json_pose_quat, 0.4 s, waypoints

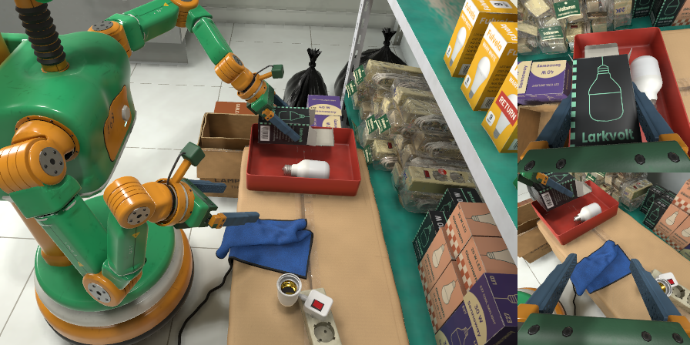R 358 -113 526, 55 56 -62, 71 -70 0, 80. L 477 229 428, 71 0 -71, 0 -100 0, 67. Camera 414 -569 1076, -2 70 -72, 100 5 2
{"right": {"position": [0.358, -0.113, 0.526], "rotation": [0.167, -0.831, -0.348, -0.400], "gripper": 0.080}, "left": {"position": [0.477, 0.229, 0.428], "rotation": [0.001, 0.924, -0.001, 0.383], "gripper": 0.067}}

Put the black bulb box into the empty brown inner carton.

{"left": {"position": [0.451, 0.305, 0.455], "rotation": [-0.002, 0.923, 0.005, 0.385], "gripper": 0.065}}
